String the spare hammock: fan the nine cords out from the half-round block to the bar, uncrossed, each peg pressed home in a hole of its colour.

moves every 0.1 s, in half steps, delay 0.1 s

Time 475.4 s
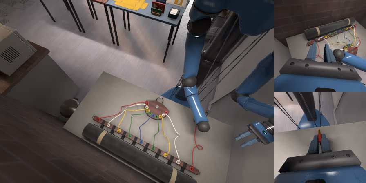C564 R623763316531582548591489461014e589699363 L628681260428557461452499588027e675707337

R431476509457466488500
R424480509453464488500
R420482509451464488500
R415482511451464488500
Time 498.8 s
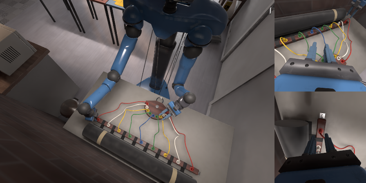C564 R414748309500600499515501599030e452707378 L539724304428558460452500588027e586749381

R499476502
hold
R500498500
hold
hold
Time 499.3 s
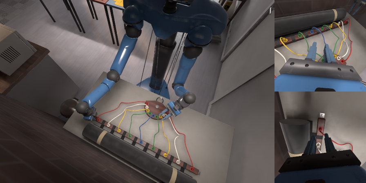C564 R414744309500600500515500599030e451705377 L539724304428558460452500588027e586749381

hold
R500496500 L500496500
R500488500e500490500 L500488500e501490498
R500476500e500476500 L500476500e500476500
R501466503e500464500 L500464500e499464502
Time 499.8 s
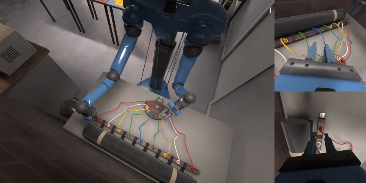C564 R414742309500600500515500599030e451704377 L538722304428558460452500588027e586749380

R501456503e500458500 L501456503e500458500
R499448502e501454498 L501448503e499456493
R500448500e499456497 L500450500e499458491
R500456500e501458498 L500456500e500460496
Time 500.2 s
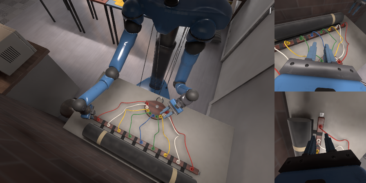C564 R414731309500600500515500599030e451695377 L539712304428558460452500588027e585740380

R500460500e500460500 L500460500e500460500
R500460500e500460500 L500460500e500460500
R500462500e500460500 L500462500e501460503
R502462501e502460501 L500460500e501460503
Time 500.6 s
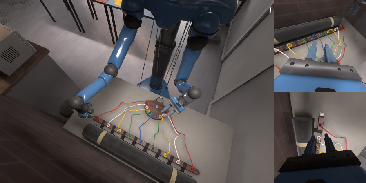C564 R414722309500600500515500599030e451686377 L539703304428558460452500588027e585731379

R502460501e502460501 L499460502e501458503
R500458500e500458500 L501458503e500458500
R500458500e500458500 L502460501e500460500
R499460502e500460500 L500460500e500460500
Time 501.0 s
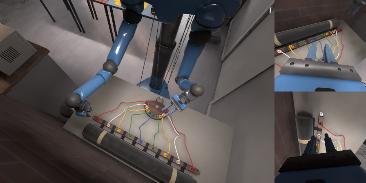C564 R414713309500600500515500599030e451676377 L539694304428558460452500588027e585722379

R499460502e500460500 L500460500e500460500
R500458500e500460500 L500458500e500460500
R500462500e500460500 L500462500e501460503
R500470500e502462501 L500470500e500462511
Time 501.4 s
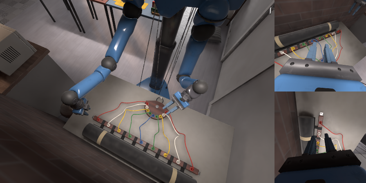C564 R414704309500600500515500599030e451668377 L539685304428558460452500588027e585713379

R502482501e502474501 L500482500e502474512
hold
hold
R498498499 L500498500
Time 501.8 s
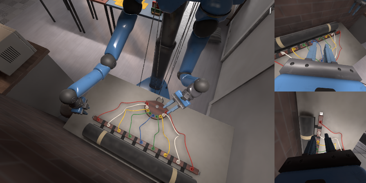C564 R414701309500600500515500599030e451662377 L539682304428558460452500588027e586707381

hold
hold
hold
hold
hold
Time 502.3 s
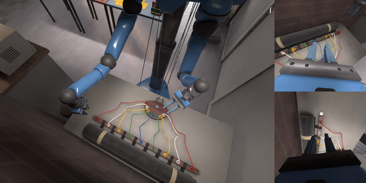C564 R414701309500600500515500599030e451662377 L539682304428558460452500588027e586707381

hold
hold
hold
hold
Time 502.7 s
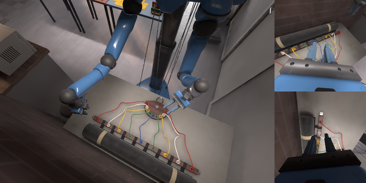C564 R414701309500600500515500599030e451662377 L539682304428558460452500588027e586707381

hold
hold
hold
hold
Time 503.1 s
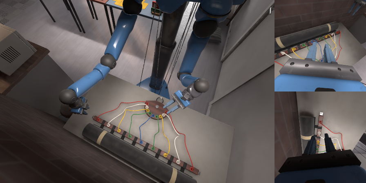C564 R414701309500600500515500599030e451662377 L539682304428558460452500588027e586707381

done
